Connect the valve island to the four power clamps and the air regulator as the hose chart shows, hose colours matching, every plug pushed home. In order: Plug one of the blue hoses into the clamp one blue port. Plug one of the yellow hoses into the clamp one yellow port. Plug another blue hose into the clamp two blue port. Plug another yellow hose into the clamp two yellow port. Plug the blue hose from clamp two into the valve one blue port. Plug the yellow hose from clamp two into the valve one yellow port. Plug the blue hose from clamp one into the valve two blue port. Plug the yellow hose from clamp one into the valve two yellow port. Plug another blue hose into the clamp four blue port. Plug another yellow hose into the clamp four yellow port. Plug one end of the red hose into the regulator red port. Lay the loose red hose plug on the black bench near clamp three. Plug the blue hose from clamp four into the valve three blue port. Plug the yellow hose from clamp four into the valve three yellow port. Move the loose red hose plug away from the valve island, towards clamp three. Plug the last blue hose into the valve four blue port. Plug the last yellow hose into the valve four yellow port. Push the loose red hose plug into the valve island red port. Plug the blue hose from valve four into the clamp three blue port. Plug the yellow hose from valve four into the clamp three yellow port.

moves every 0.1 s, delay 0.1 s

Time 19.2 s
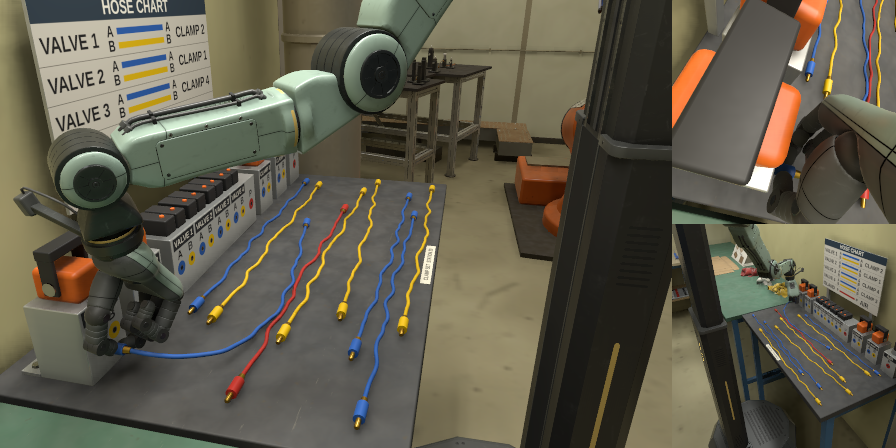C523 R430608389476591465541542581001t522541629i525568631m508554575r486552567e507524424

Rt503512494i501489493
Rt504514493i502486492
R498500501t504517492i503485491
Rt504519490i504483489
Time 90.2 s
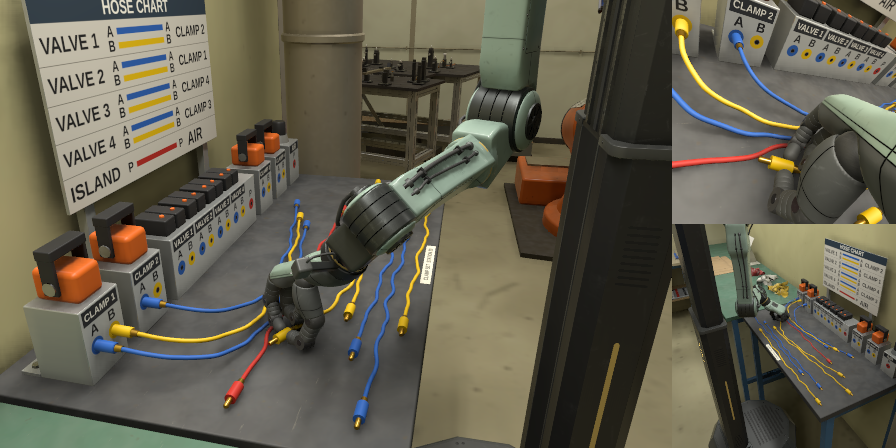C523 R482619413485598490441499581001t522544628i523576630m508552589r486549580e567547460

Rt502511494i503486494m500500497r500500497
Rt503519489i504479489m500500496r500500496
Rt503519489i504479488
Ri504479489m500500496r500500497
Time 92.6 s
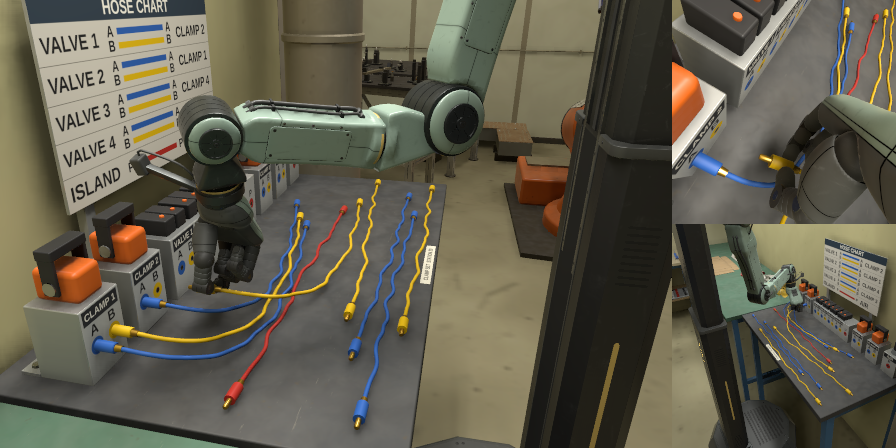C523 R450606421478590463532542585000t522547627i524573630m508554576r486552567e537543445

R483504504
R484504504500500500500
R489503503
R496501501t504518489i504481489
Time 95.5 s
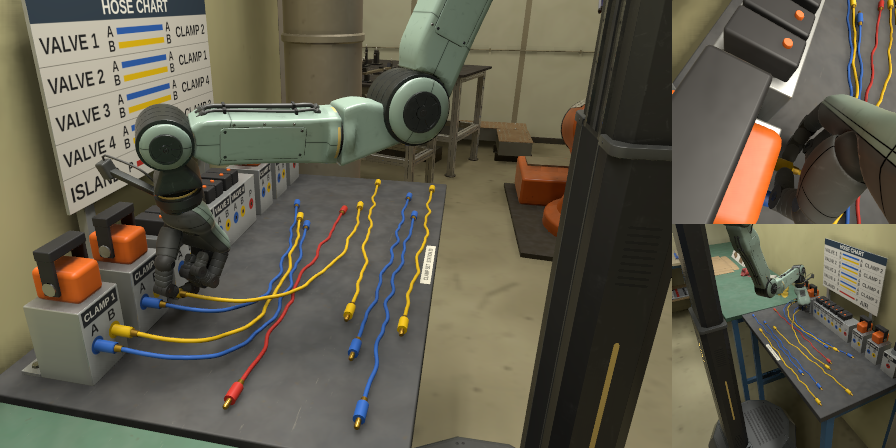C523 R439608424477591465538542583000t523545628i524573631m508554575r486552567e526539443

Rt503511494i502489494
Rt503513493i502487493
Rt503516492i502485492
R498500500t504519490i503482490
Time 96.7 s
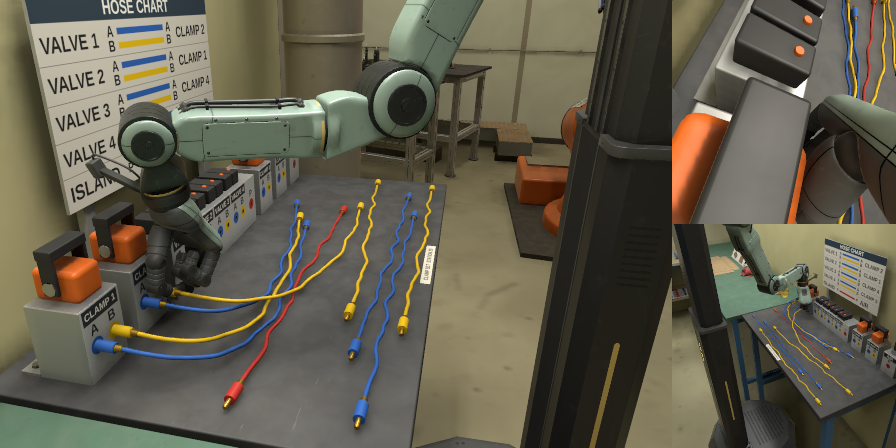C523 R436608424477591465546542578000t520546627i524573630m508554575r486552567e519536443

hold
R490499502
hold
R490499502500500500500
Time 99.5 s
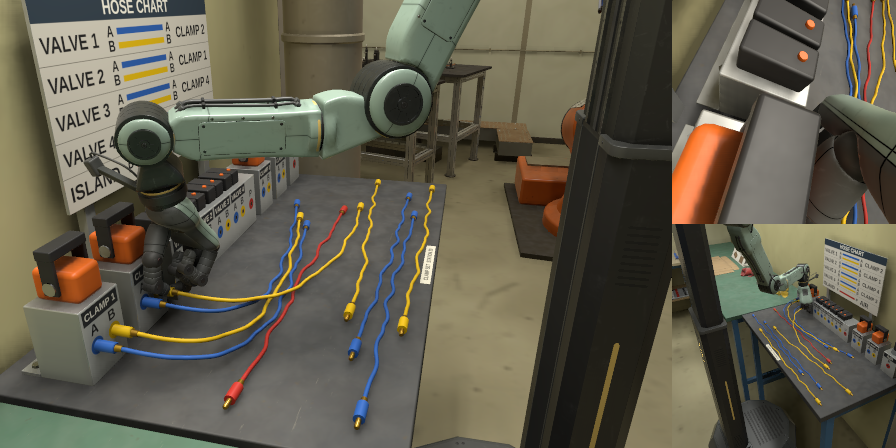C523 R435608425477591465547542578001t517544628i524574631m508554575r486552567e520536443

Rt501496500i500503500
Rt503490502i499507500m500499506r500498505
Rt504490501m500499507r500499506
Rt503494501i499503500m500500507r500499506
Rt502498500i500499500m499500507r500499506
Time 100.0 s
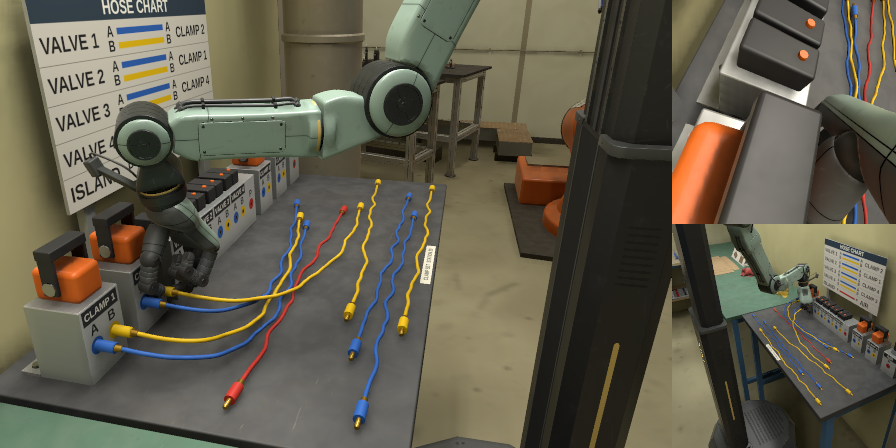C523 R435608424477591465547542578013t520535628i523581631m508553582r486551573e520536443

Rt502499500i500498500m499499506r500499505
Rt502498500i500498500m500499505r500498505
Rt503498500r500499503
Rm500500502
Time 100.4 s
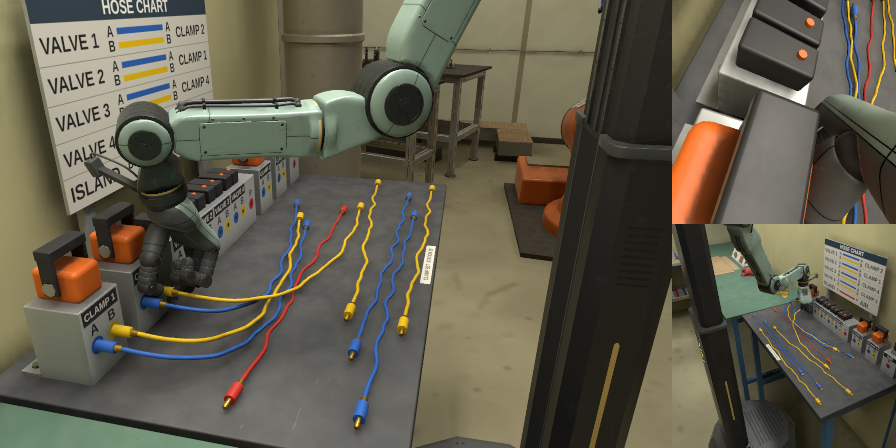C523 R435608424477591465546542578011t521535628i523578631m508552588r486548579e520536443

R502496501t503498501
R508488505
R513483514501502499500
R517488528503505500500t500501500
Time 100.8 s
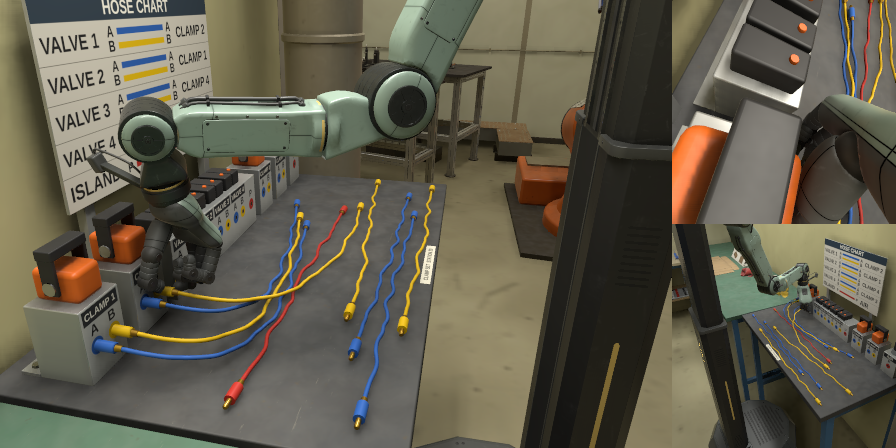C523 R438604427477591465547542578013t524533629i523578631m508552589r486548579e524538445

R519493541504507501500t499501500
R521496551505509501500
R521498556506510501500t499501500
R521499557507510501500
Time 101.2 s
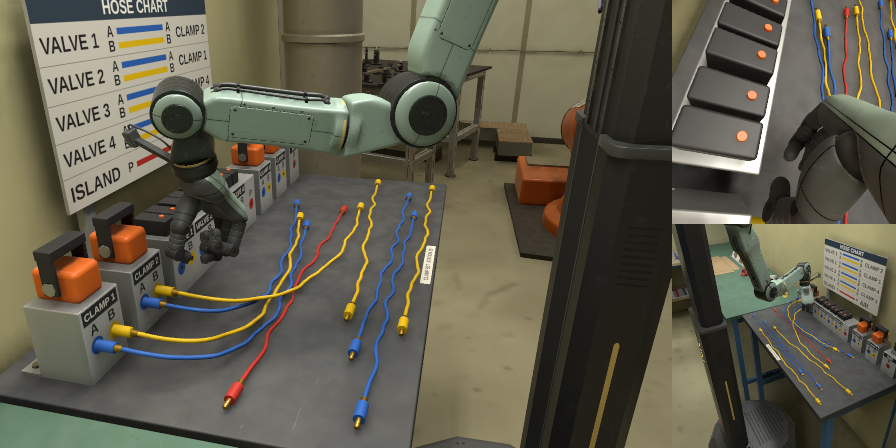C523 R446601446472592474555538574012t523534629i523578631m508552589r486548579e534543451

R521499557507510500500
R521499557507510500500
R521500557507510500500
R521500557508511500500
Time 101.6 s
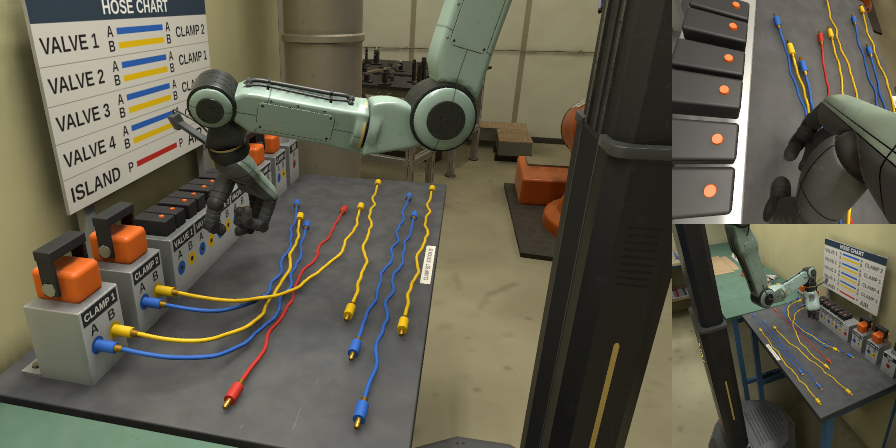C523 R455601471468594486565532569012t523535629i523578631m508552589r486548579e543545456

R521501557508511500500
R521503556508511500500
R521505556508511500500
R520507557508511499500
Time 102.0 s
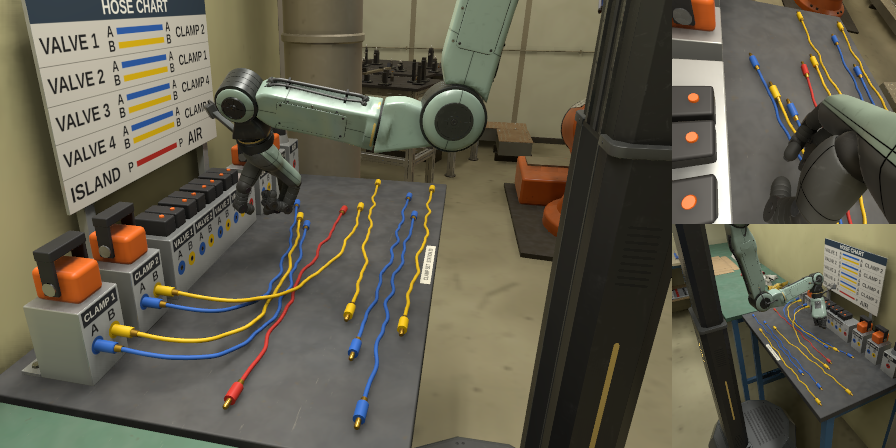C523 R465602500467594503577525559012t523535629i523578631m508552589r486548579e547545459

R520508556508510499500
R520510556507510499500
R520511554507510499500
R518511548507508499500
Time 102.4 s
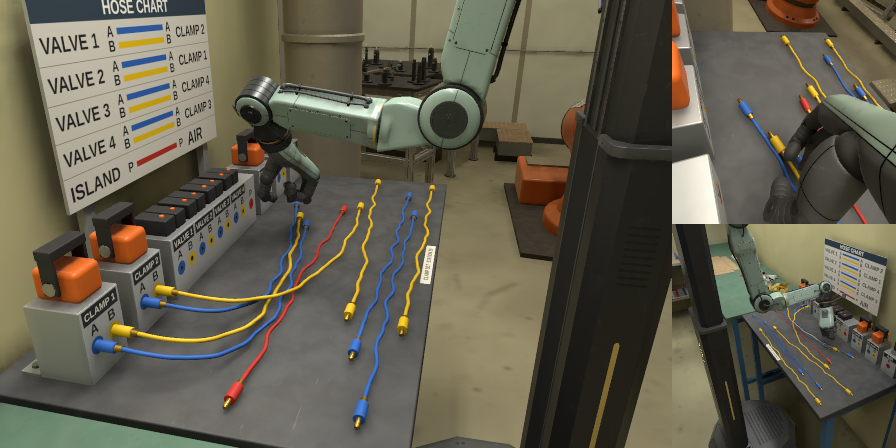C523 R474606525470594516585519549012t523535629i523578631m508552589r486548579e546545463

R515510540506507498500
R512509532504506499500
R508506522503504499500
R504503510
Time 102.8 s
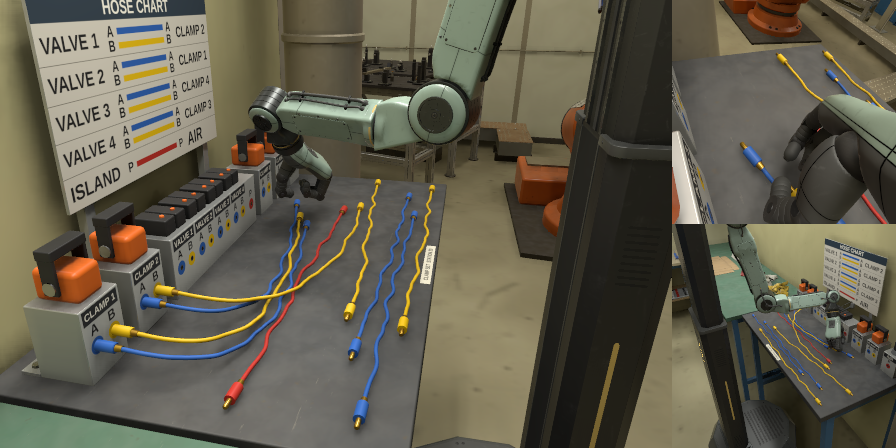C523 R479609539472593523589516543012t523535629i523578631m508552589r486548579e544544467

hold
hold
R497504505
R494509511500501500500
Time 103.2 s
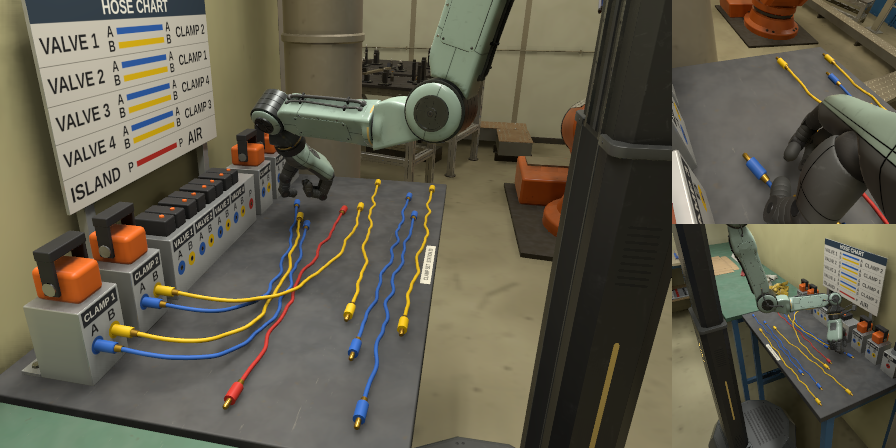C523 R479611542473593525589514543012t523535629i523578631m508552589r486548579e543544468

R493512514500502500500
R494513512
R496512508
R498511504
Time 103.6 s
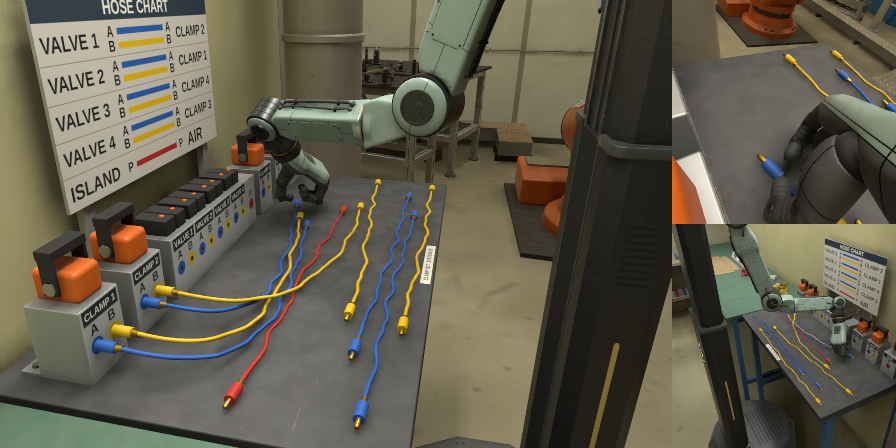C523 R477616547474593525590514541012t523535629i523578631m508552589r486548579e537542472

R499510502501501501500
R500509501
R500506500
Rt500501500i500500502
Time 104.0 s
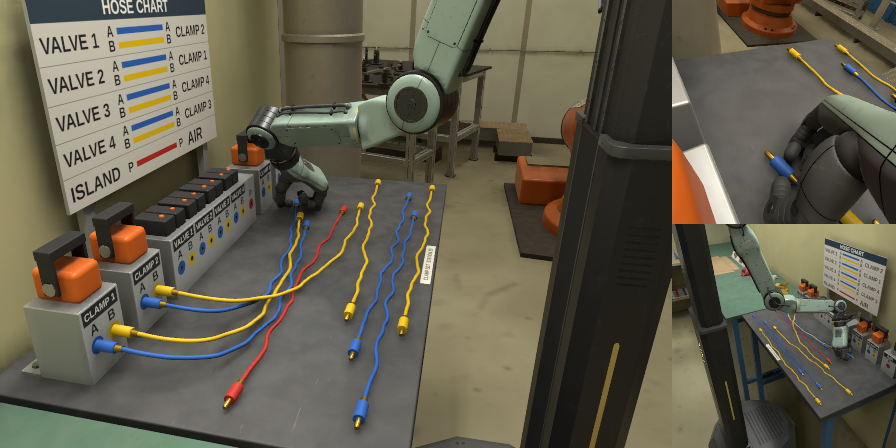C523 R477619548474593527590514540011t523535629i524577629m508552589r486548579e536542473

Rt500504500i500497502
hold
Rt500504500i500497502
Ri500497502
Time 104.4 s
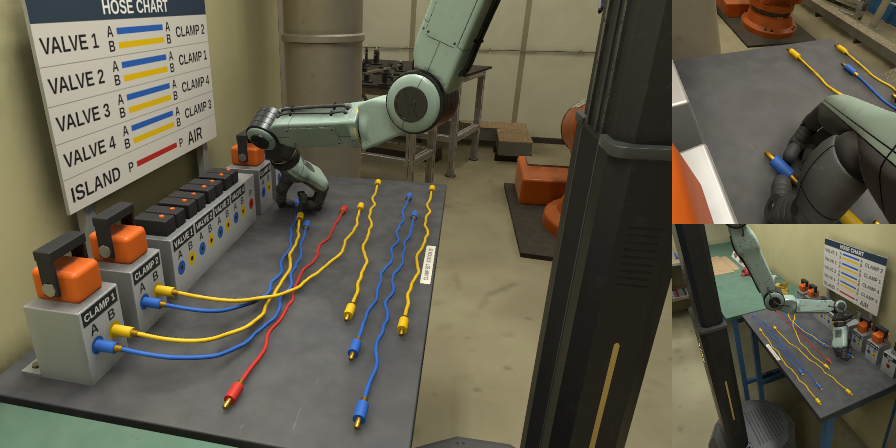C523 R477619548474593527590514540006t523538629i524573629m508552589r486548579e536542473

Rt500497500i500500502
Rt501505496i501495498m500500498r500500499
Rt501515491i502488493m500500496r500500496
Rt502522488i503482489
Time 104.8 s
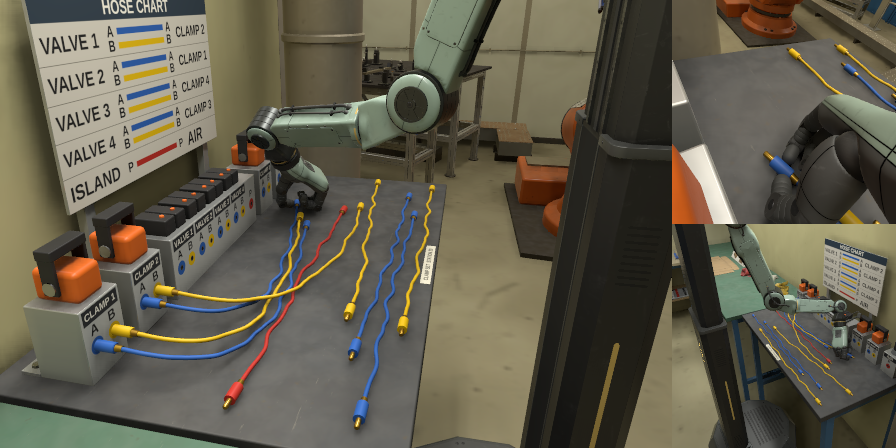C523 R477619548474593527590514540001t523541626i525570628m508552588r486549578e536542473

Rt502518491m500500496r500500496
Rt503518492i503481490m500500496r500500497
Rm500500496r500500497
Rt503519491m500500496r500501497
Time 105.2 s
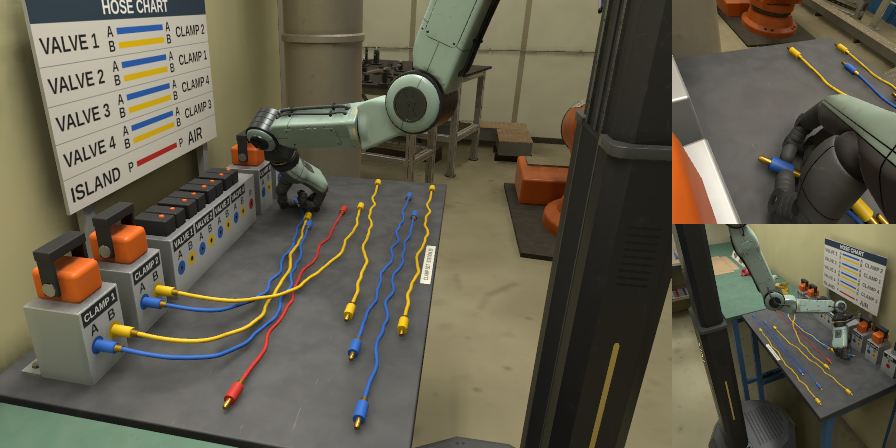C523 R477619548474593527590514540000t521542626i526569629m508552582r486549573e536542473

R500502499t504519491m500500496r500501497
R499494496499499500500
R499485492499498500500m500500497r500501497
R496480481500495502500t504517491i502483489m500501497r500501497
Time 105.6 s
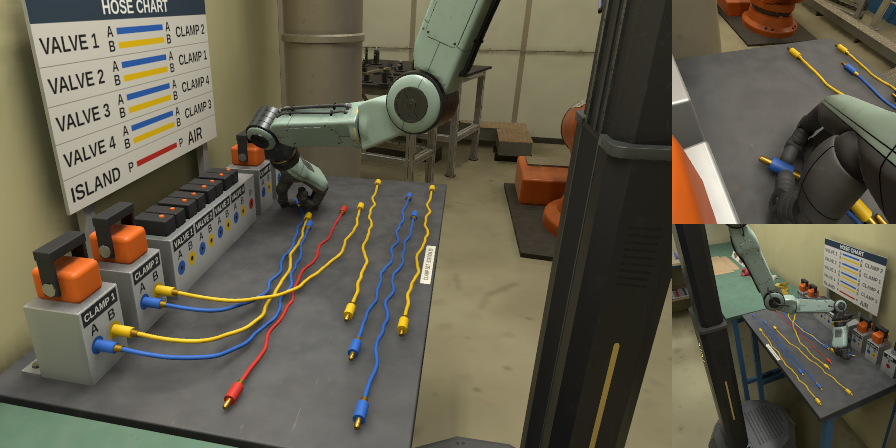C523 R476616546473593525590514542000t521543627i526569630m508552578r486550570e538542471

R494480468500492504500t504513494i502486492
R492480457500490504500t504515493i502484490m500501498r500501498
R490480451501488504500t504517491i501482488
R489483447500487505500t504519489i500481487
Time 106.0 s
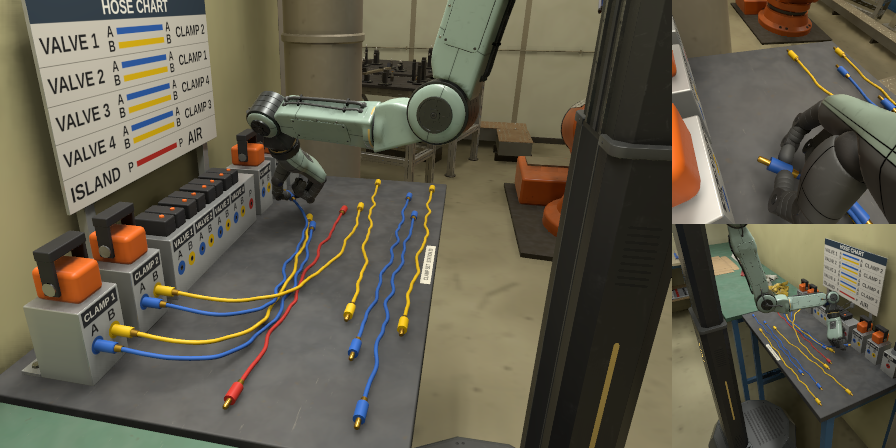C523 R472607528465591522582519554000t522543627i525569630m508554575r486551567e548546462

R488486446499486505500t505522489i504478487r500501500
R488489446499485506500
R488491445498485506500
R489495444497484506500
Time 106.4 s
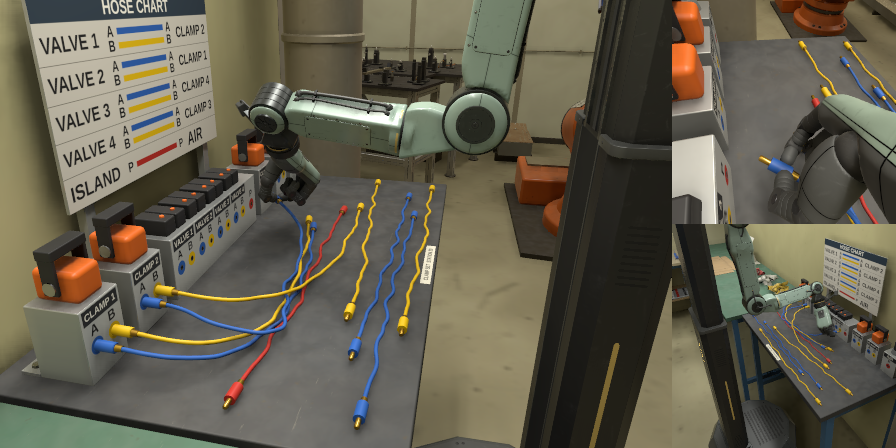C523 R466601504454588512567525570000t522542628i525569631m508554575r486552567e560547457

R488499444497484506500
R488502445498484506500
R488503445498484506500
R488504444497484506500i505479485
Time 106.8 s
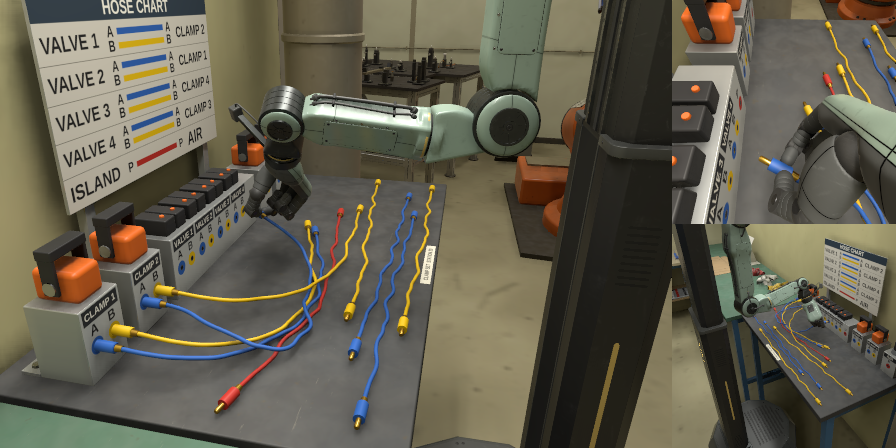C523 R461601482446584500549531582000t522543628i525569631m508554575r486552567e567547456

R489506445496485505500
R489507446496485505500
R489508448496486505500
R490508455497488504500
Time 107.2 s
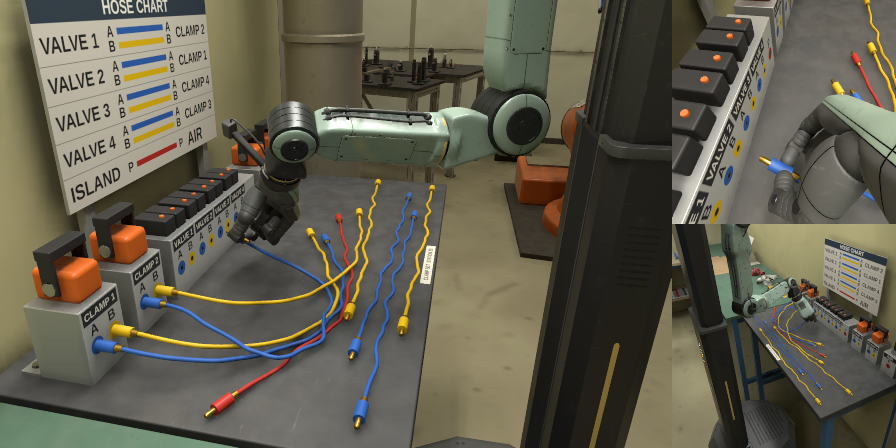C523 R456604454441579483525538589000t522543628i524569631m508554575r486552567e568547457

R492506463497490503500
R494505473497493502500
R496504481498495501500
R498502490t505520489i505480485
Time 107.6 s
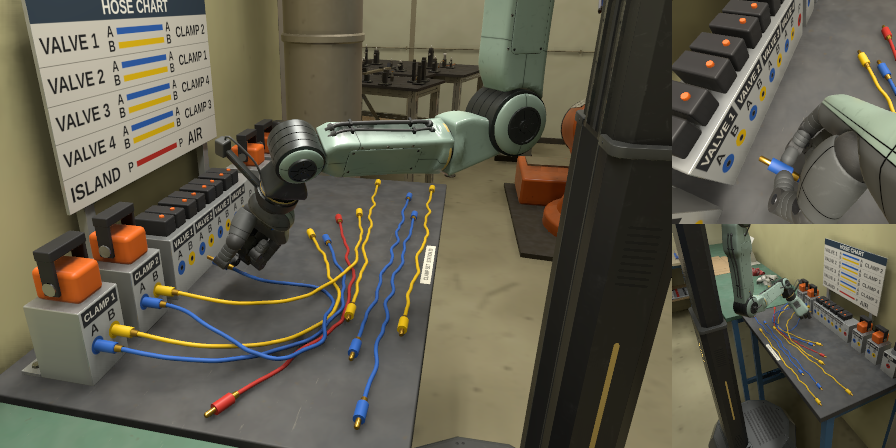C523 R453606442441577475514540590000t522543628i524569631m508554575r486552567e566547457

Rt504516492i504483488m500501499r500500499
Rt504512495i503487491m500501498r500501498
Rt503509497i502489493m500501499r500500499
hold
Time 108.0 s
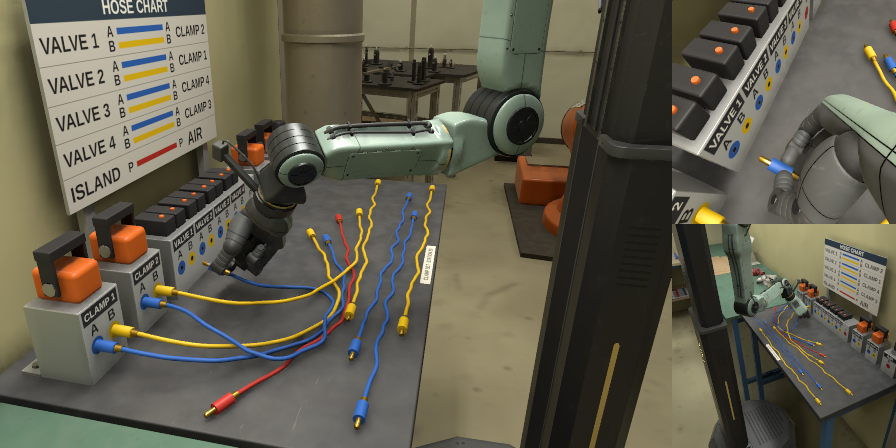C523 R452607441441576474513541590000t523542629i525568631m508555574r486553566e566547457

Rm500500501r500500501
R497501501499499497500
R493501502498497491500
R491501502497497488500t502510496m500499501
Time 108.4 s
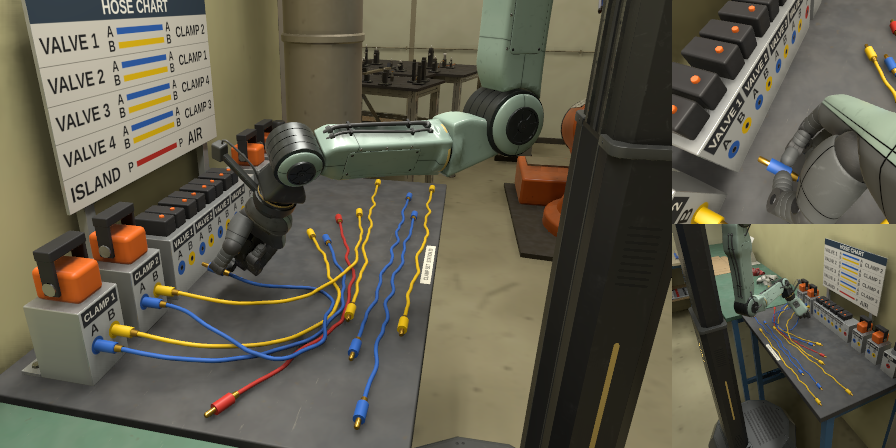C523 R451607441447579471513542590001t523542629i524568631m508555575r486552567e563547456

R490502503497497487500t503511495i503488492r500499501
R491502503498497487500t502510496i502489492
R491501502498497488500
R494501502499498492500
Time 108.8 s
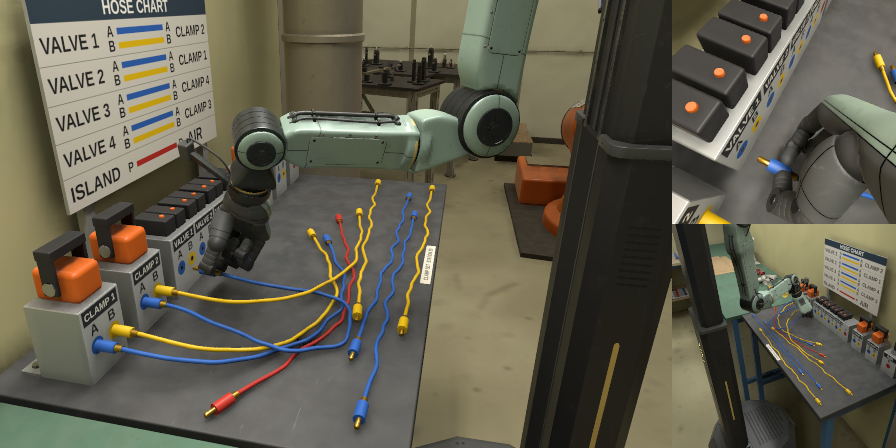C523 R448608442464587466517542589000t523542629i524568630m508554575r486552568e551546453

R497500501
R499499500500500499500i502489493
R500499500t502509497
hold
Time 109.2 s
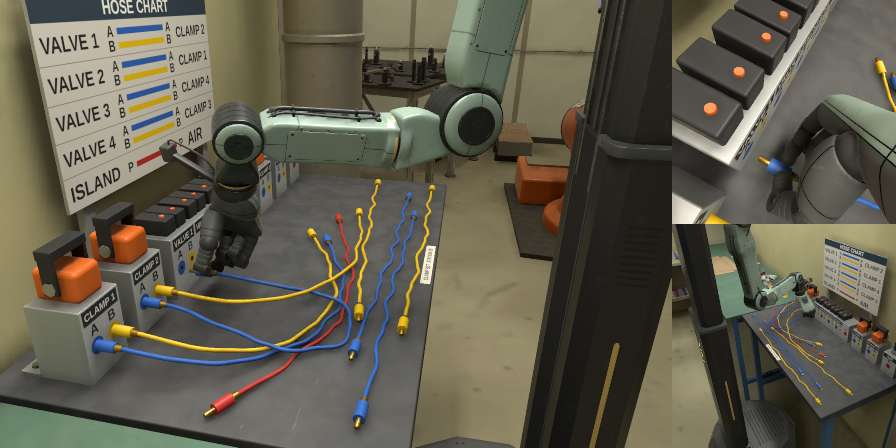C523 R447608442467588465518542589000t523542629i524568630m508554575r486552568e549546453

hold
R499499501501499502500
R499499502501498503500
R499499501
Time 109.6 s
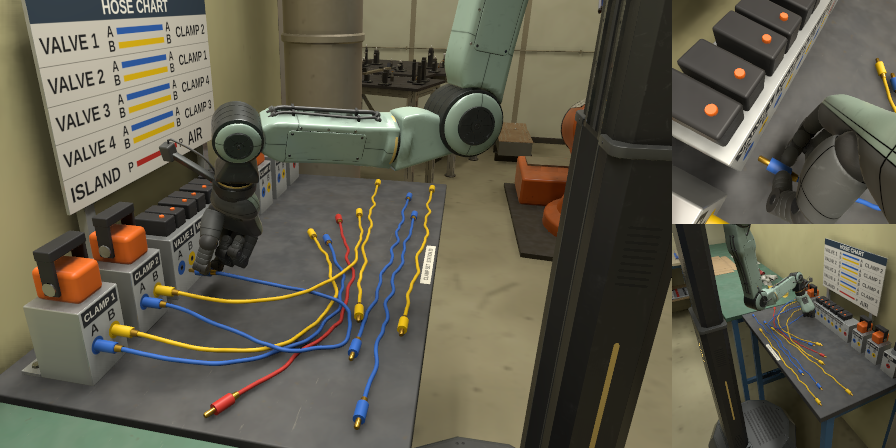C523 R447608442466587466516542589000t523542629i524568630m508554575r486552568e550546453

R500499501500500501500
hold
R500500500
hold
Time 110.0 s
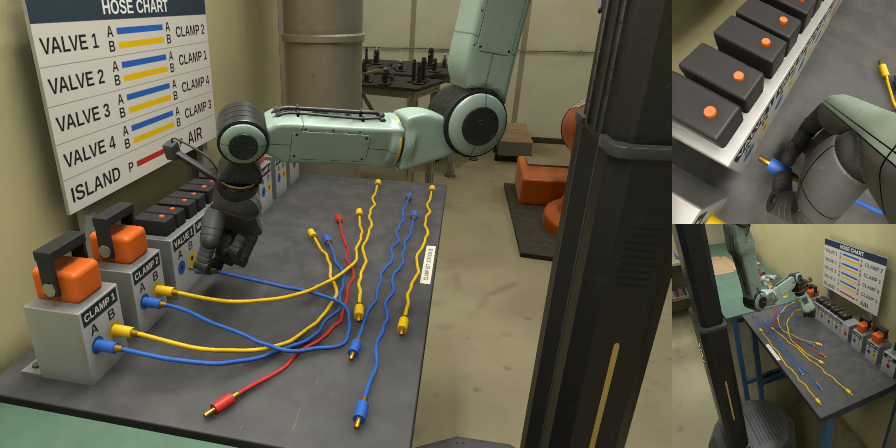C523 R447608443465587465515542590000t523542629i524568630m508554575r486552568e550546453

R497500500
R495500500
R494500501
R495500501
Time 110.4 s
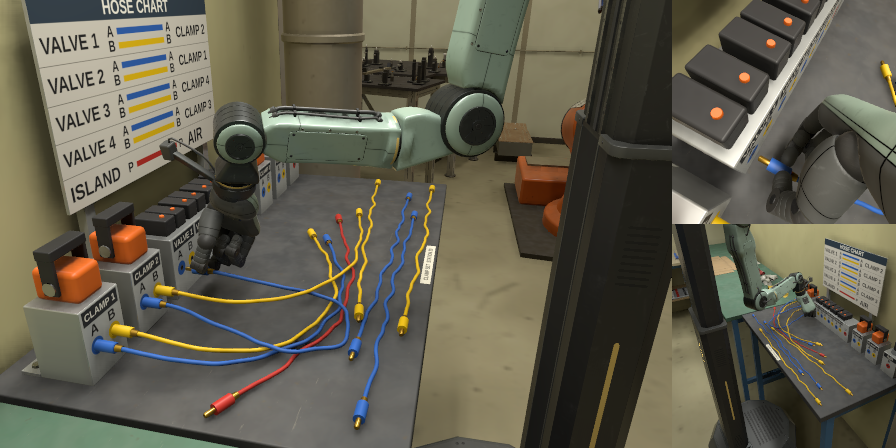C523 R445608443465587465515542590000t523542629i524568630m508554575r486552568e549546453

R496500501
R496500501
R496499501
R496499501
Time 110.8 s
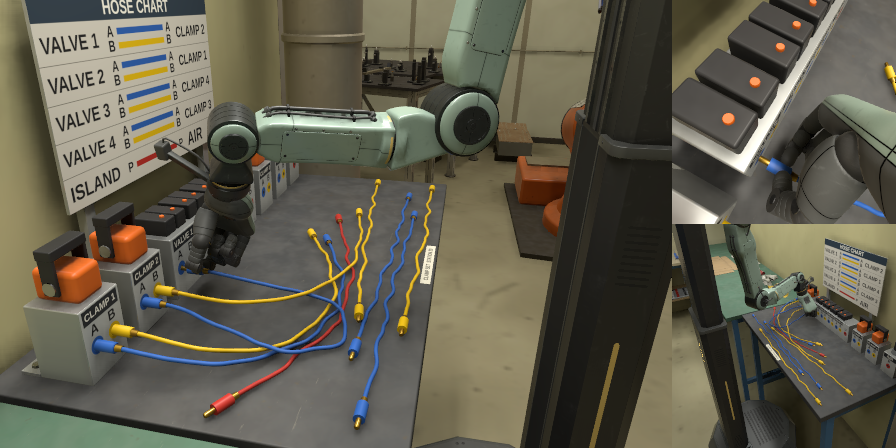C523 R443608443465587465515542590000t523542629i524568630m508554575r486552568e547545452

R497500501
Rt502512495i503487491
Rt502514494i503485489
Rt503516493i504483488
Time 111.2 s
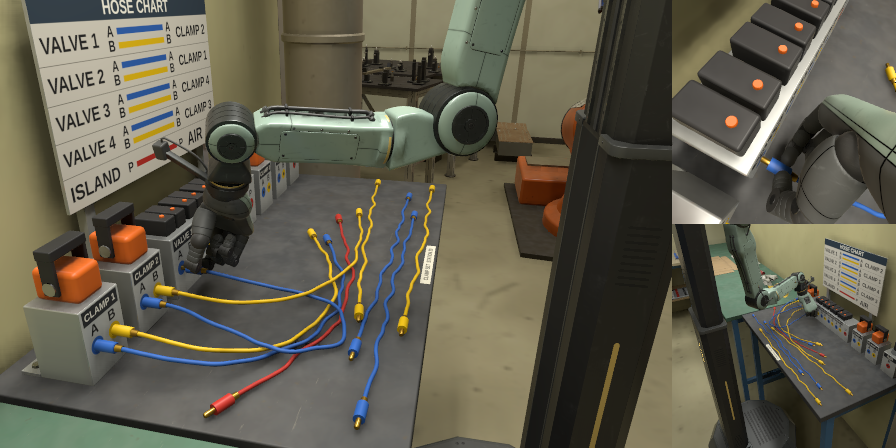C523 R443608444465587466516542590000t523542629i527569631m508554575r486552568e547545452

Rt503519491i504480485
R496498500499503499500t504520489i503477482
R494498501497508497500t504521489i505478483
R491499502496511496500
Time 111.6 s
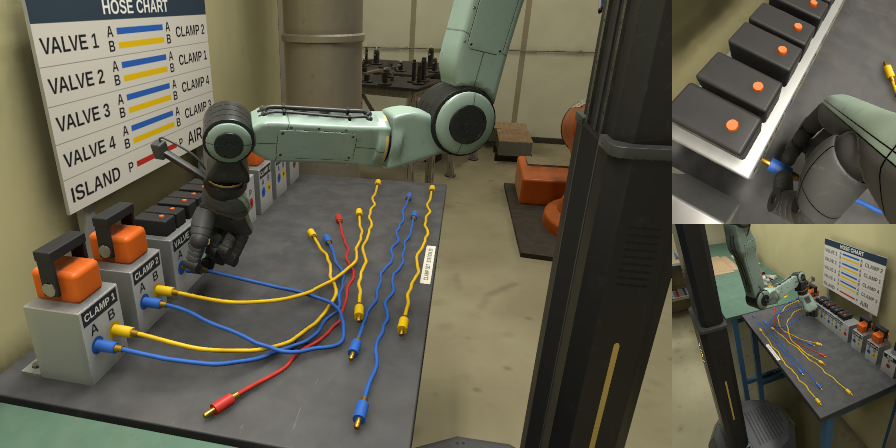C523 R442608444465587466521543588000t522543629i524569630m508554575r486552568e544545452

R489499503495512495500
R489499503495512495500
R488498504495512495500
R486498504496509496500t506523486i505479486
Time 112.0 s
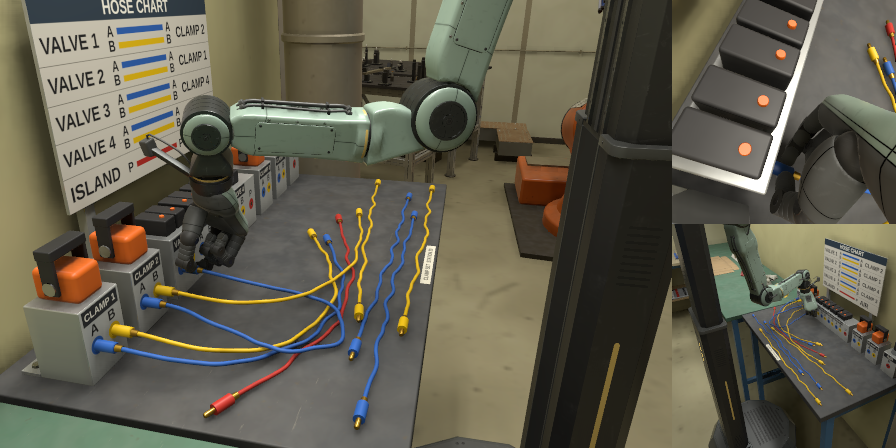C523 R441608444465587465539547579000t518543629i524569631m508554575r486552568e536543451

R484499504498506498500
R485499504499504499500
hold
hold
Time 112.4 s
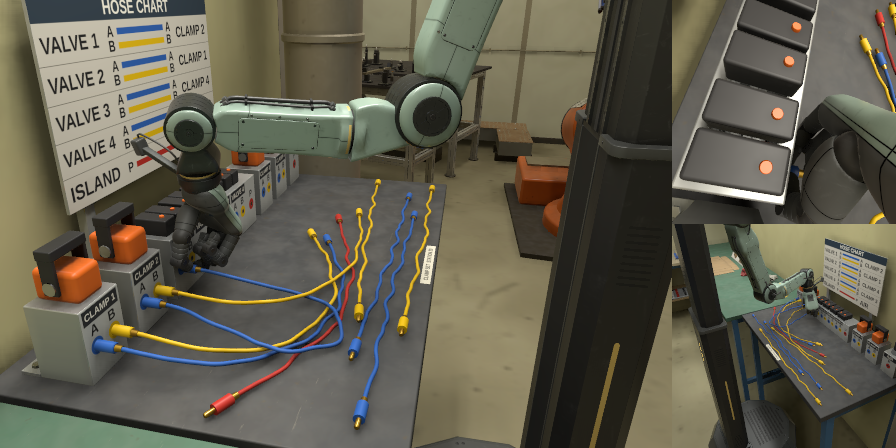C523 R438608444465587466545547575000t515544628i524569631m508554575r486552568e532542451

R498499501
R504500499
R505500499
hold
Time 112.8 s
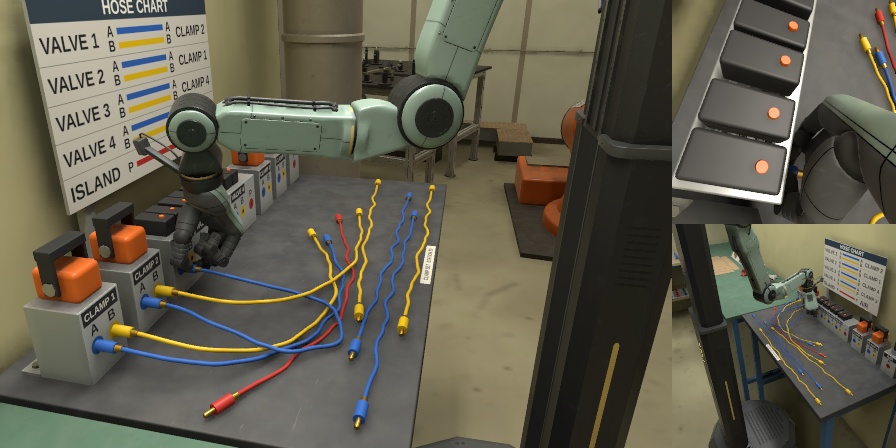C523 R439608444465587466545548575000t517543628i524569631m508554575r486552568e534542451

hold
Rt504511494i502488493
Rt499500500i500499500
Rt500499500i500501500
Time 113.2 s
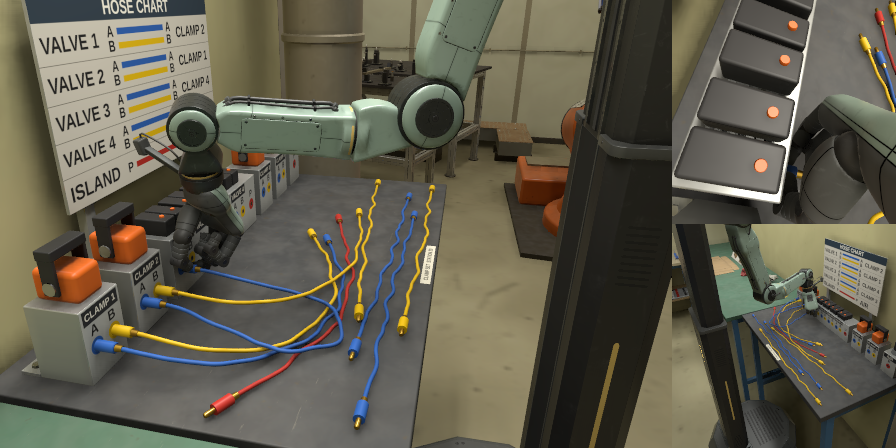C523 R439608444465587466545548576000t517543628i524569631m508554575r486552568e534542451

hold
Rt500499500i500501500
Ri500501500
Rt500495500i499506500m500500501r500500501
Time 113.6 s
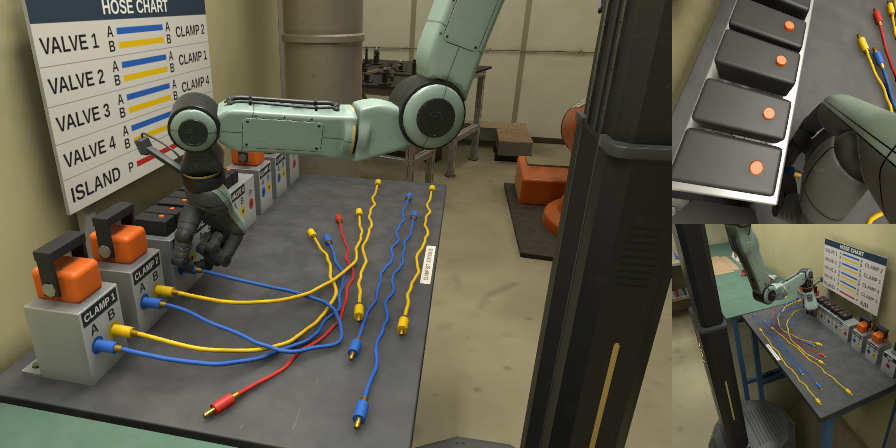C523 R440608444465587466545548575003t517541629i524571631m508554575r486552568e534542451

R500501500t503491500i499510499m500499506r500498505
Rt504493500i499508499m500498509r500497508
Rt504497500i500503499m500498509r500497508
Ri500499500m500500507r500499506
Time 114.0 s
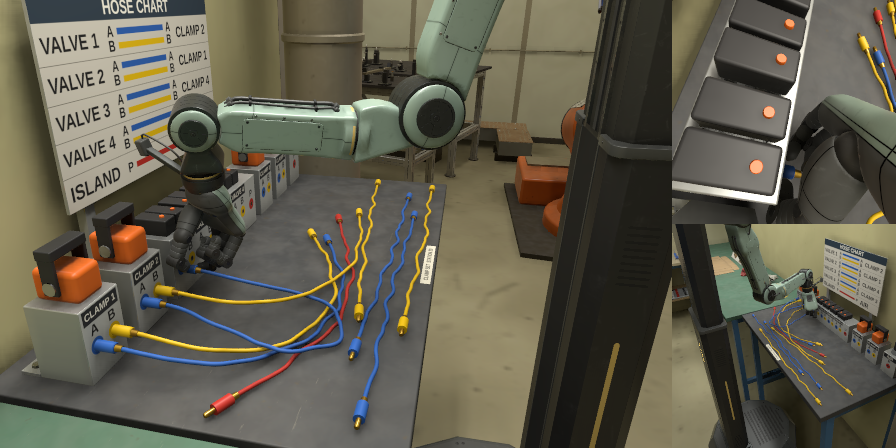C523 R440608444465587466545548575013t521534629i523579630m508552585r486548576e534543451

Rt501501500m500501505r500500504
hold
Rm500500502r500500502
hold
R503495501m500500501
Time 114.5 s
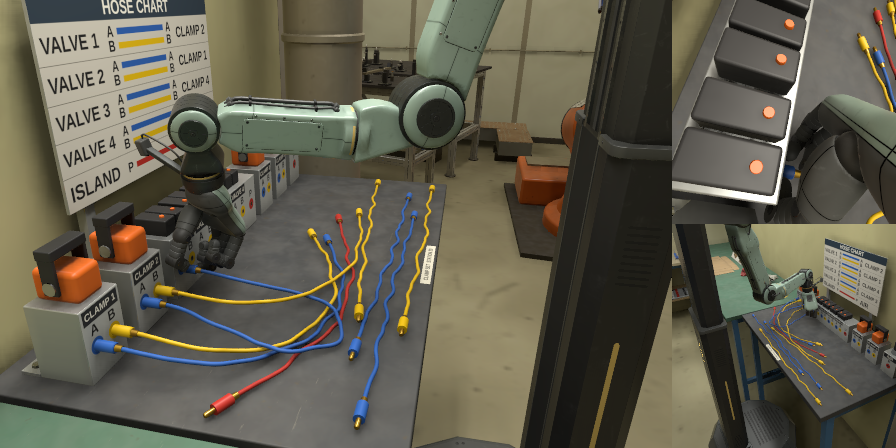C523 R440608444465587466545548575012t522535629i523578630m508552589r486548579e534543451

R509487504
R517485512
R525489522502499499500
R531493532504498498500
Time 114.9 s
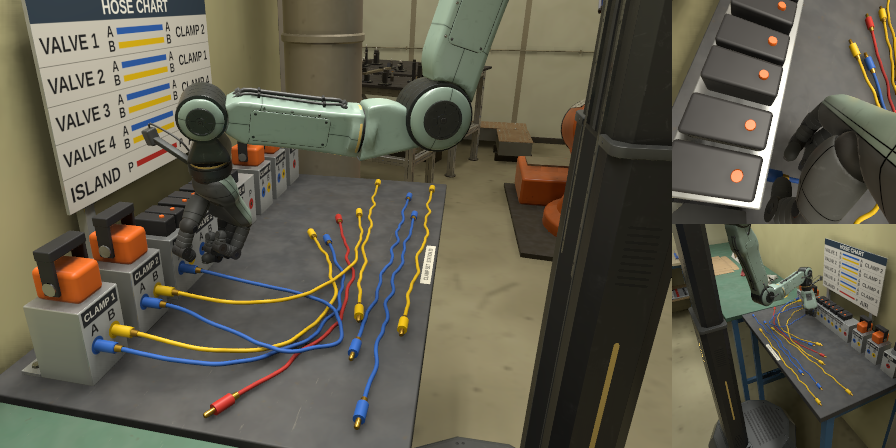C523 R447603449466588467545546576012t522535629i523578630m508552590r486548580e541544453

R535495538505497498500
R538497542505499498500
R539498543505503497500
R539499543506509496500
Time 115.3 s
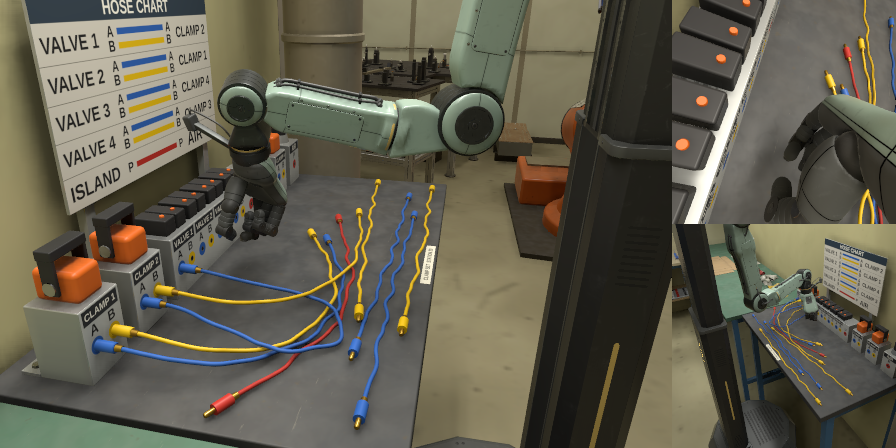C523 R461601465469591471545541579012t522535629i523578630m508552590r486548580e556547456

R539500543506515496500
R538500542506518496500
R539501542506519496500
R538503542506519496500
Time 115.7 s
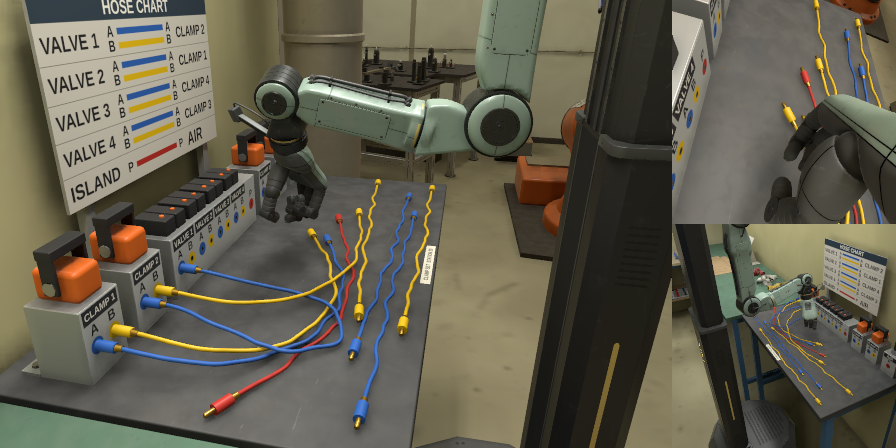C523 R478601484469594485564532570012t522535628i523578630m508552590r486548580e565547456

R536505540506518496500
R533506537506519496500
R529507532504522496500
R527508529503524496500
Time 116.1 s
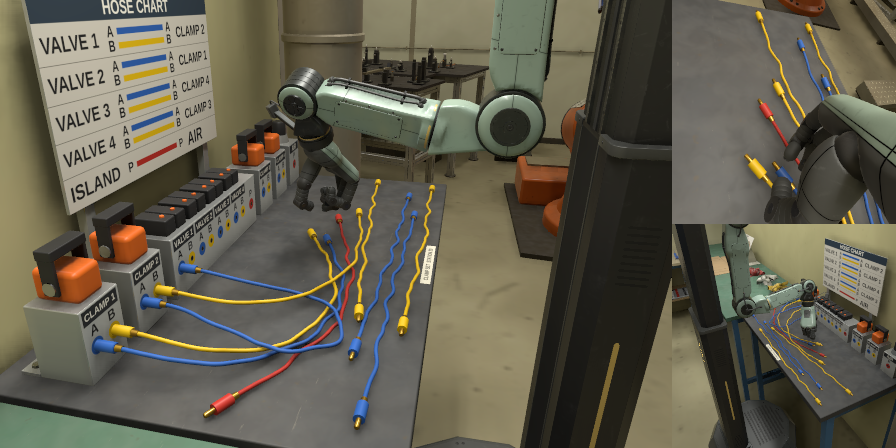C523 R495603503472596502585524547012t522535628i523578630m508552590r486548580e567547454

R526508529503525495500
R526509530502525495500
R525510529502525496500
R523510526502522496500
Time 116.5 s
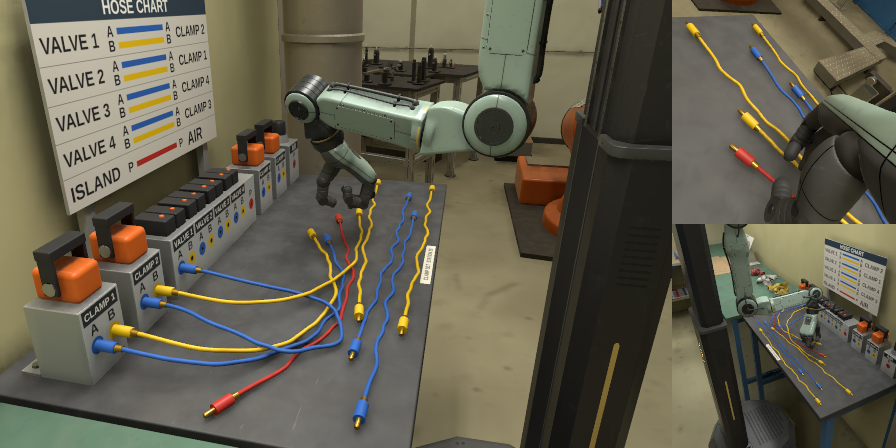C523 R506607515480597512597518517012t522535628i523578630m508552590r486548580e562547457

R519509521502518496500
R512506514502512497500
R505502507
hold
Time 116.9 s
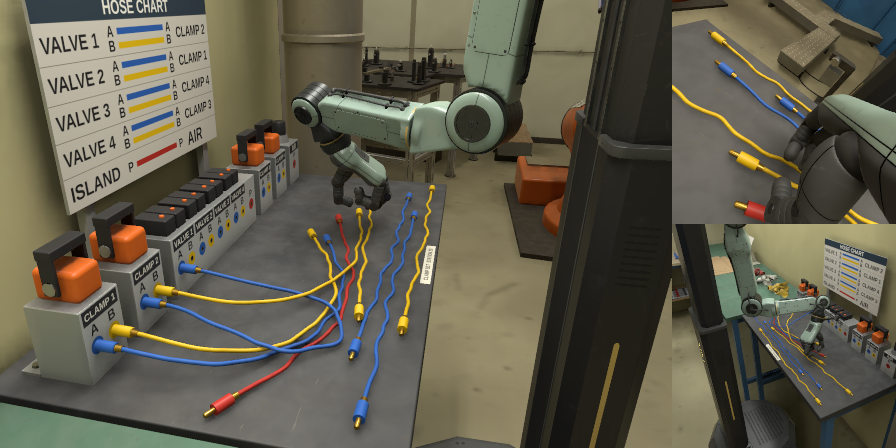C523 R513610523487598518599514494012t522535629i523578630m508552590r486548580e559547459

R500500500500501500500
hold
hold
R499505507500499498500
